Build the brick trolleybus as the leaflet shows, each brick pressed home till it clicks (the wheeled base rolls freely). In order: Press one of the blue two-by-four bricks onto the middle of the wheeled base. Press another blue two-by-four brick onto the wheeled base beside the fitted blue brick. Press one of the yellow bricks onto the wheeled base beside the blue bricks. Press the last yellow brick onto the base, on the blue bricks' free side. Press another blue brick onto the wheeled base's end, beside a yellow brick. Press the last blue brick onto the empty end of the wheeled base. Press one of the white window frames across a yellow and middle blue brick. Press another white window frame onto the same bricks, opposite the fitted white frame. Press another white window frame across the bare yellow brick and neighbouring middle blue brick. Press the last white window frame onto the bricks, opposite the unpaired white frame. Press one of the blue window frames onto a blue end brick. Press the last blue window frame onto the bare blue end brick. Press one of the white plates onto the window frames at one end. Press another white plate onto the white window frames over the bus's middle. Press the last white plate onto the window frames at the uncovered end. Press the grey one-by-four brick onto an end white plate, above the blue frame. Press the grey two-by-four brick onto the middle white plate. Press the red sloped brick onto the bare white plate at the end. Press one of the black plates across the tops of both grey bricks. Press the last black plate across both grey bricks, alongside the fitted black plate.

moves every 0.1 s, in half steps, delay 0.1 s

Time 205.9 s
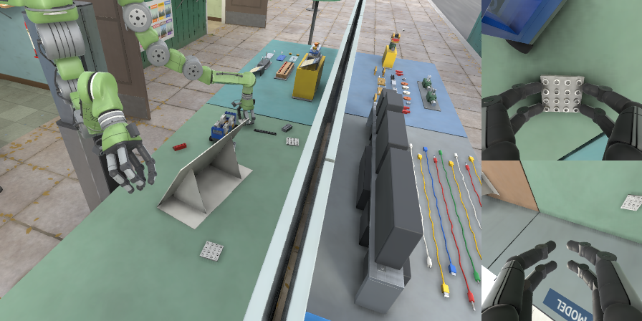C538 R443623379545567441535547581016t518484647i518516647m482516646r482484646e380632462 L514719623500600500460500592057t519537636i518464636m482464636r482536636e443634601

Lt500491495i500508495m500509495r500492495
Lt500488495i500512495m500512495r500488495
Lt500495500i500501500m500502500r500498500
Lt500499501i500505499m500506499r500495499
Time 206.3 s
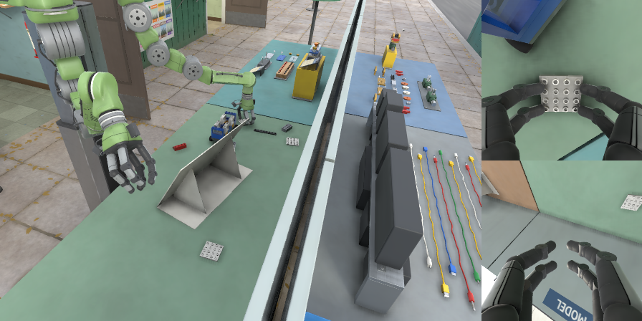C538 R444623379545567441535547581016t518484647i518516647m482516646r482484646e380632462 L514719623500600500460500592045t519530633i518469632m482468633r482532633e443634601

Lt500500501i500505499m500506499r500494499
L498500498500502500500t500498499i500507497m500508497r500493497
L498494498t500496498i500507497m500508497r500491497
L498482500i500508497m500509497
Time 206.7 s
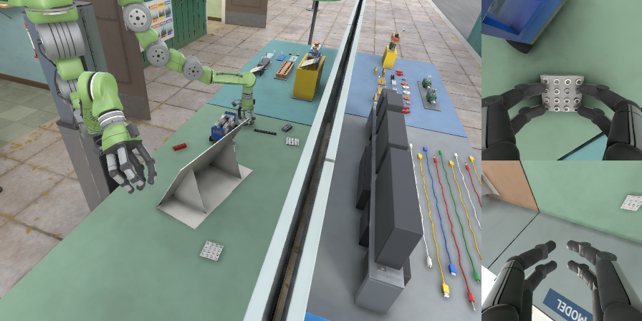C538 R444623379545567441535547581016t518484647i518516647m482516646r482484646e380632462 L514719623500600500461500592046t519532634i518469632m482468633r482532633e443634601

L498460500t500494498i500509497m500510496r500489496
L498442500m500511496r500488496
L498438500t500493497i500511496m500512496r500487495e493496497
Re498494502 L498448500t500492497r500486495e500502500
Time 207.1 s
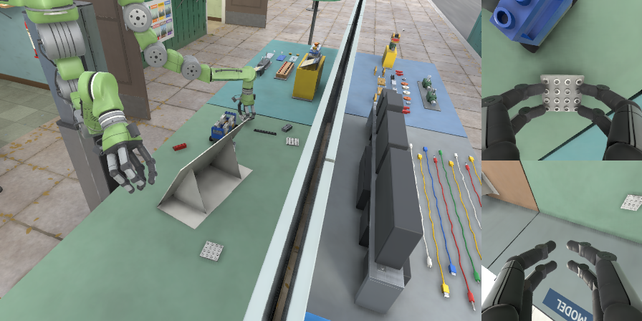C538 R444623380545567441535547581016t518484647i518516647m482516646r482484646e380632462 L514710623500600500461500592046t519532634i518469632m482468632r482532633e441634601

L498470500i500512496m500514495r500485495e500498500
L498488500t500491497i500513495r500484494e502494500
R498500500 Lt500490496i500514495m500515494r500483494e502496500
Li500515494m500516494r500482493
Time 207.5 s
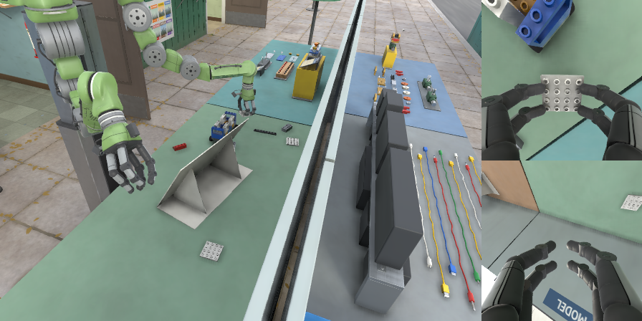C538 R444623379545567441535547581016t518484647i518516647m482516646r482484646e380630463 L514704623500600500461500592046t519532634i518469632m482468632r482532633e440634600

hold
hold
L491474494500492500500
L484446489500484500500
L476424482500478500500
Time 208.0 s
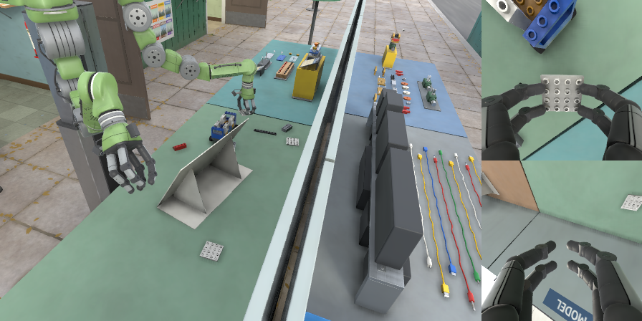C538 R444623379545567441535547581016t518484647i518516647m482516646r482484646e380631463 L512699622500600500456500590046t519532634i518469632m482468632r482532633e438633599

L469412475500470500500
L457418465500460500500
L447438457498450502500
L440470450498440502500
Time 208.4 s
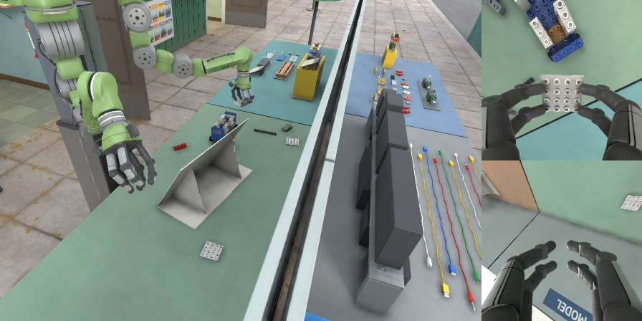C538 R443623379545567441535547581016t518484647i518516647m482516646r482484646e380631463 L504683615501600500432500573046t519532634i518469632m482468632r482532633e429630595

L436500451500436502500
L441526454498442502500
L455542464498454500500
L471546477498472500500t500489495m500517494
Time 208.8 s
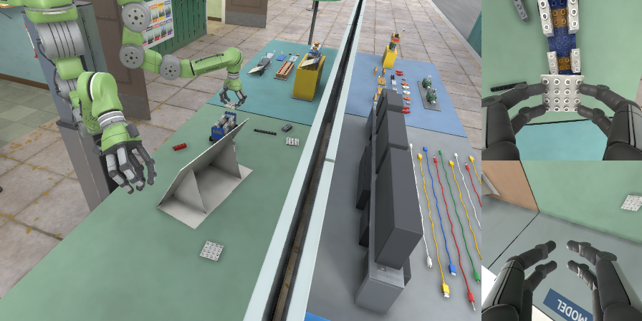C538 R443623379545567441535547581016t518484647i518516647m482516646r482484646e380631463 L493685606500600501410500543046t519532634i518469632m482468632r482532633e419631591

L484542489498486502500
L493524497
hold
hold
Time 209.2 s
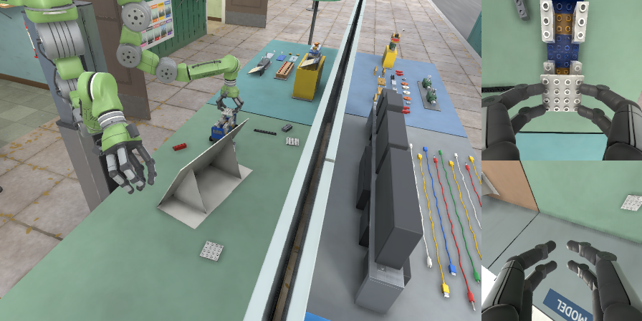C538 R444623379545567441535547581016t518484647i518516647m482516646r482484646e380631463 L490692604499600500406499534046t519531634i518469632m482468632r482532633e415634589

hold
hold
L498500500
L498504500502500500500
L498510500
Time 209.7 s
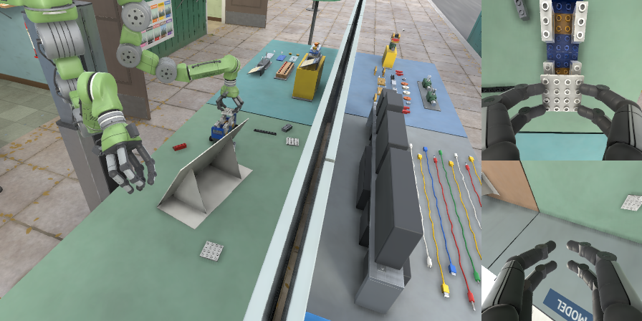C538 R443623379545567441535547581016t518484647i518516647m482516646r482484646e380631463 L490692604499600500406499534046t519531634i518469632m482468632r482532633e415634590

L498512500
L498508502500500498500
L498506502
L498506500
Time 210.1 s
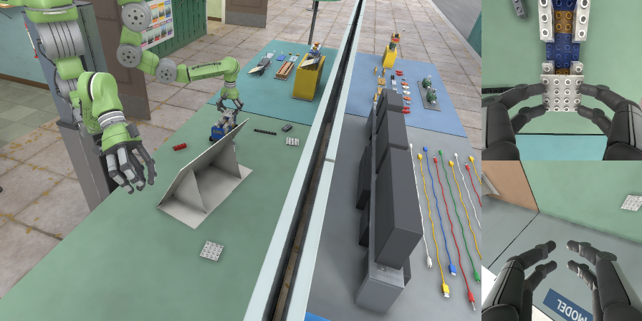C538 R444623379545567441535547581016t518484647i518516647m482516646r482484646e380631463 L490695604500600501406500534046t519531634i518469632m482468632r482532633e415635589

L498504500
L496502501
L496502501
L500502500
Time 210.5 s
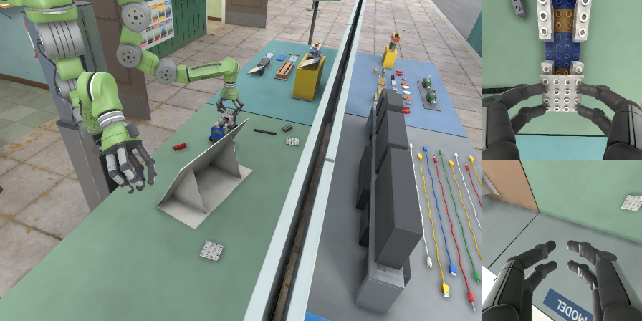C538 R443623379545567441535547581016t518484647i518516647m482516646r482484646e380631463 L490695604500600501406500534046t519531634i518469632m482468632r482532632e414636589

L502506500
L500512500
L498520500
L498526500
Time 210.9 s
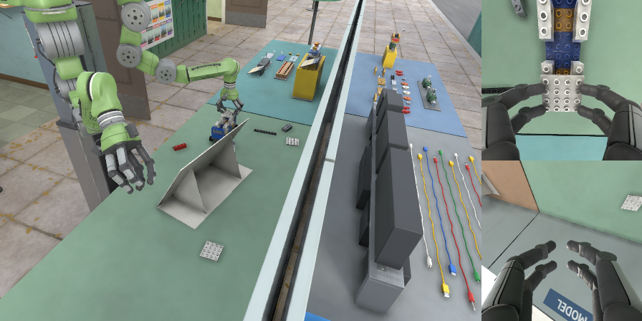C538 R443623379545567441535547581016t518484647i518516647m482516646r482484646e380630463 L490696604501600501406500534046t519532633i518469632m482468632r482532632e415636589

L498532500500500502500t500490498i500516494m500517494
L498534500502500502500
R505498505500500500500 L498532500
L496532501494500503500
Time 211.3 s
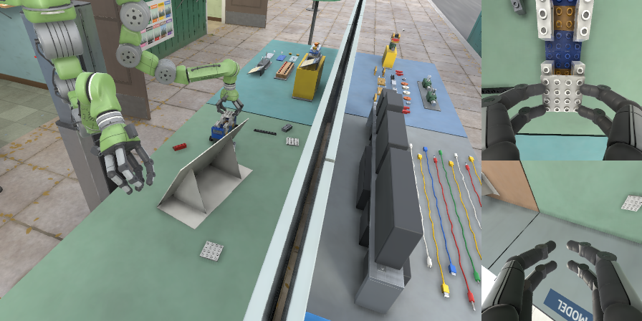C538 R443623379545567441535547581016t518484647i518516647m482516646r482484646e380630463 L491697604501600503406500534047t519532632i518470631m482469632r482533632e415636589

R505498505 L496532501493500503500
L496530501496500503500
L496522499500500502500
L496508499
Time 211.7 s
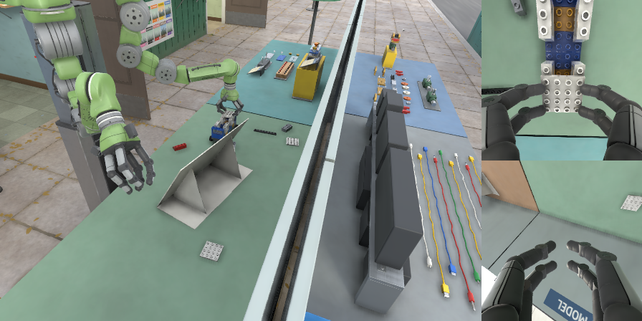C538 R443623379546567441535547581016t518484647i518516647m482516646r482484646e380631463 L491697604500600501406500534047t519532632i518470631m482469631r482533631e416636590

L496500501
hold
L496500501500500498500
hold
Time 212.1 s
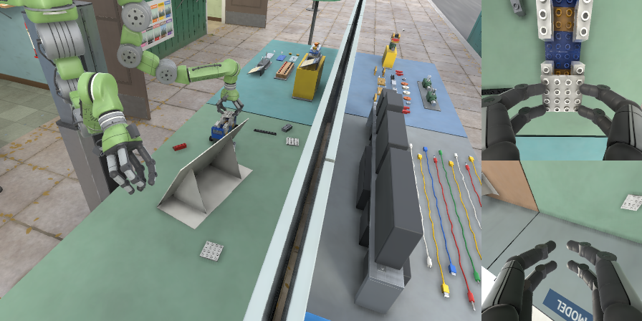C538 R444623379545567441535547581016t518484647i518516647m482516646r482484646e380631463 L491697604499600501406499534046t519532633i518470631m482469632r482533632e415636589

hold
hold
hold
Lt500490496r500483494
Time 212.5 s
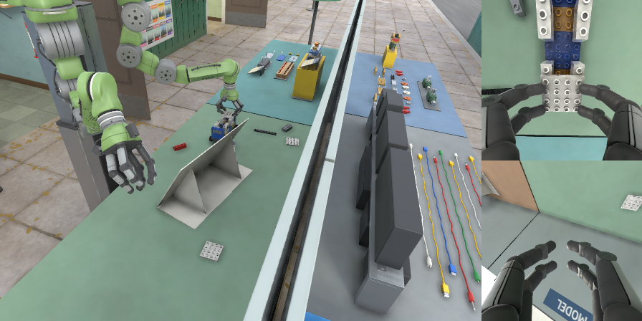C538 R443623379545567441535547581016t518484647i518516647m482516646r482484646e380631463 L490696604500600501406500534046t519532634i518469632m482468632r482532632e414636589

L498502502t500495499i500508498m500508498r500492498
Lt500500501i500500501m500500501r500500501
Lt500501501i500499502m500499502r500501502
L498502500t500503503i500498503m500498503r500502503
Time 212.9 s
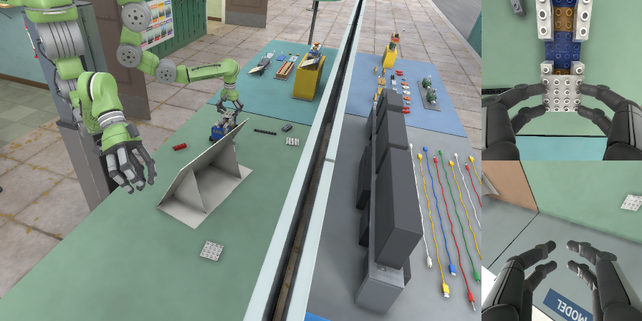C538 R443623379545567441535547581016t518484647i518516647m482516646r482484646e380631463 L490696604500600501406500534046t519532634i518469632m482468632r482532632e414636589

Lt500503503i500497504m500497504r500503504
hold
Lr500502503
Li500497502
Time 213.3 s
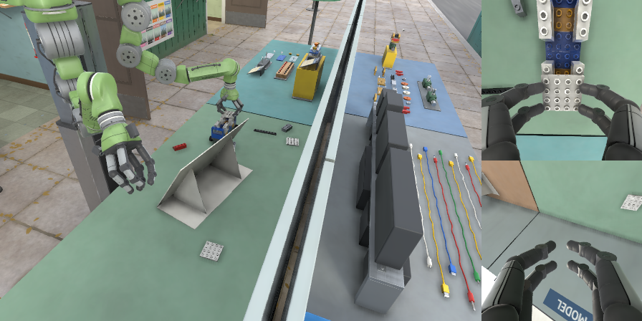C538 R443623379545567441535547581016t518484647i518516647m482516646r482484646e380631463 L490696604500600501406500534048t519532636i518468635m482465636r482534636e415636589

L496490501t500503501r500503502
L496462501t500504501i500497502
L511432492500498500500t500502501i500498501r500501500
L528416476500494500500i500499500r500500499
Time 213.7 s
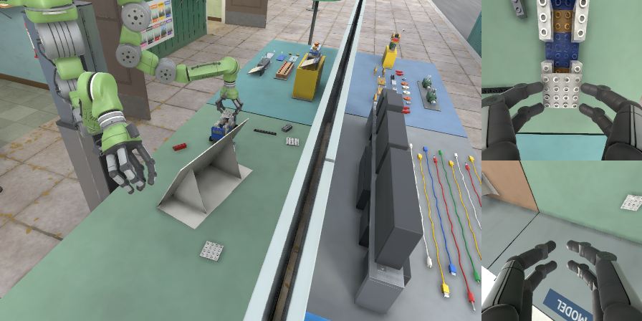C538 R444623379545567441535547581016t518484647i518516647m482516646r482484646e380631463 L490692604500600501406499534054t519535637i518466637m482465637r482536638e414634589

L547430457500490500500i500499499m500499500
L565456437498488500500t500500499
L576484429498486500500
L580508428500484498500i500499500
